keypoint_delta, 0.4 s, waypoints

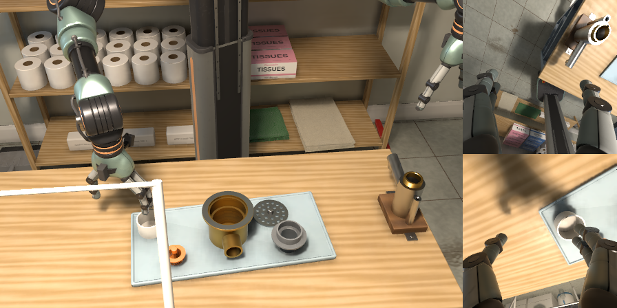R -249 774 725, 0 100 0, 95 0 -30, 108, tips 0 -63 146, 12 62 146, -12 62 146. L 480 620 902, 0 100 0, -86 0 -51, 126, tips 0 75 145, 12 -74 147, -12 -74 147. Camera 861, 0 66 75, 100 1 0

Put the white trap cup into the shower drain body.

R500507499499501501499501500t500500500i500500500m500500500 L501500500499500500499501500
